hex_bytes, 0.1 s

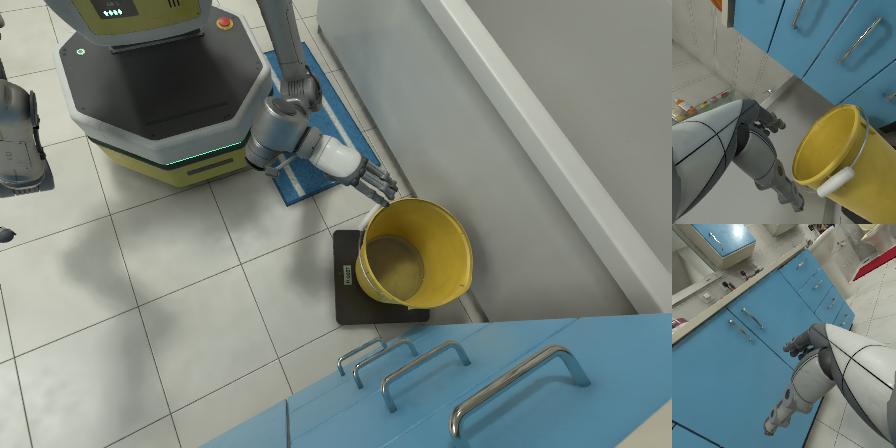R -377 405 66, 74 18 -65, -66 -3 -75, 104, tips 9 -10 133, 25 112 135, 7 113 135, -11 113 131. L 159 611 293, 65 75 -9, -62 59 51, 104, tips 9 10 133, 25 -109 136, 7 -113 135, -11 -113 131. Camera 995, 15 93 33, 99 -15 0

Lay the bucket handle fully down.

done
